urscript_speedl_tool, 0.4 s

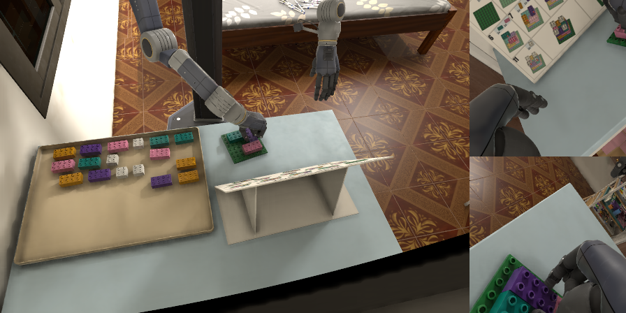R 91 807 613, 6 99 -11, 92 -1 39, 14, tips 15 27 124, 15 67 125, 7 45 62, -10 43 55, -22 42 51. L 311 704 768, 0 100 0, -3 0 100, 96, tips 15 12 123, 21 -106 124, 4 -106 125, -12 -107 122, -28 -104 102. Base. Camera 836, 3 84 55, 100 -4 0

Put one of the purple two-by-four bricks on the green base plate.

speedl(in_tool([0.000, 0.000, -0.001, 0.00, 0.00, 0.00]), a=5) # right
rq_move(212) # right
set_thumb([-0.007, -0.087, 0.032]) # right
set_index([-0.013, 0.084, 0.032]) # right
set_middle([0.000, 0.000, 0.000]) # right
set_ring([0.000, 0.000, 0.000]) # right
set_little([0.000, 0.000, 0.000]) # right
speedl(in_tool([0.000, 0.000, 0.000, 0.00, 0.00, 0.00]), a=5) # left
rq_move(0) # left
set_thumb([0.000, 0.000, 0.000]) # left
set_index([0.000, 0.000, 0.000]) # left
set_middle([0.000, 0.000, 0.000]) # left
set_ring([0.000, 0.000, 0.000]) # left
set_little([0.000, 0.000, 0.000]) # left
set_base([0.000, 0.000, 0.000])
